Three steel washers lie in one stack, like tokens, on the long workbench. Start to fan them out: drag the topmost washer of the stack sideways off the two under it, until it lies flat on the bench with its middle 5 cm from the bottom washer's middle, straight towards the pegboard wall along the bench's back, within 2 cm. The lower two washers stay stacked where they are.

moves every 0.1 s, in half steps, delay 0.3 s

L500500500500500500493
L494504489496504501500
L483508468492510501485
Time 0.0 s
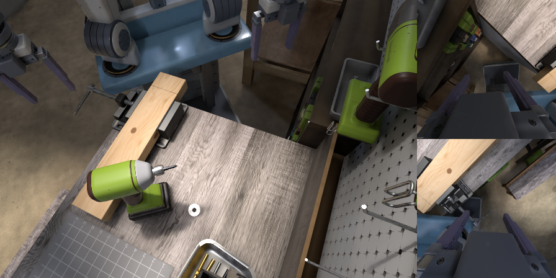C563 R401605341500600500406500465080e420535412 L532606366500600500406500465080e504535433

L466516438486516500500
L452524412482522501486
L441532394480524501500
L436534384480526501486
L431536381478526501500
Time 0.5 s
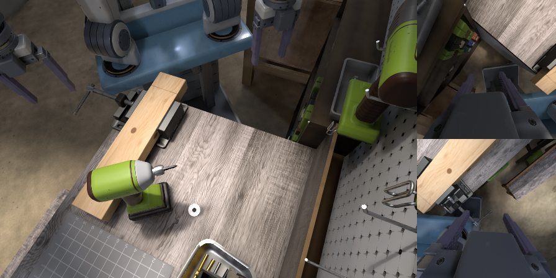C563 R401605341500600500406500465080e420535412 L529608360500600495405498470046e505535432

L431536381478526501486
L429538383478526501500
L429540383478526501490
L430542385476526502500
L430542385476526502495
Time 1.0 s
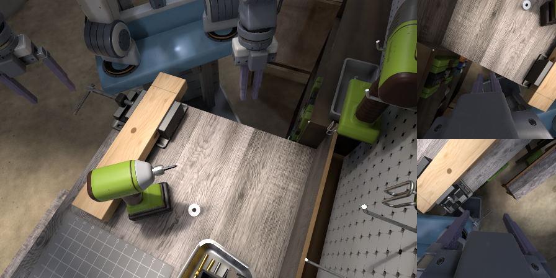C563 R401605341500600500406500465080e420535412 L516615337497598482401495489016e506536421

L428544388476526502500
L426546390478526501500
L425548392478526499500
L425550392476526502500
L423552396476526502500
